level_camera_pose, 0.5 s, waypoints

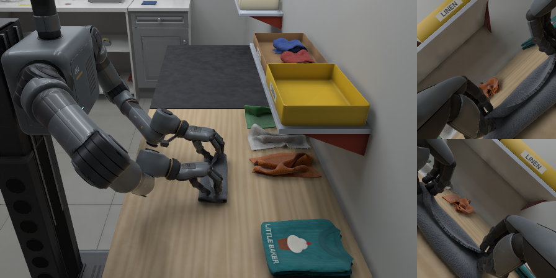R 11 741 937, 48 88 -1, 86 -47 18, 13, tips 17 32 124, 25 61 125, 6 61 125, -14 61 121. L 24 742 1126, 47 88 0, -87 46 15, 13, tips 17 -32 124, 25 -61 125, 6 -61 124, -14 -61 121. Base. Camera 782, 0 51 86, 100 0 0
R503685484548588499586453518013t500500500i500500500m500500500r500500500 L506685532547588500413546515013t500500500i500500500m500500500r500500500 B500500500

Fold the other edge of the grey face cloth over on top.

R498685484529596500594472517023t500495500i500506500m500505500r500506500 L501685532527596500405527517023t500505500i500495500m500495500r500494500
